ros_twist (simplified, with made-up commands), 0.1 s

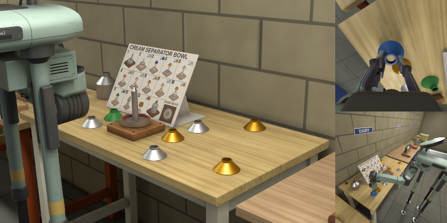R 482 577 90, 0 1 -100, 94 -34 0, 30. Base. Camera -404 -1318 645, 58 75 -31, 79 -62 -3

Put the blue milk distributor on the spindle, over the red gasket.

twist: {linear: {x: 0.050, y: -0.186, z: 0.132}, angular: {x: 0.00, y: 0.00, z: 0.00}}
gripper: {position: 0.020}
cmd_vel: {linear: {x: 0.000, y: 0.000}, angular: {z: 0.00}}
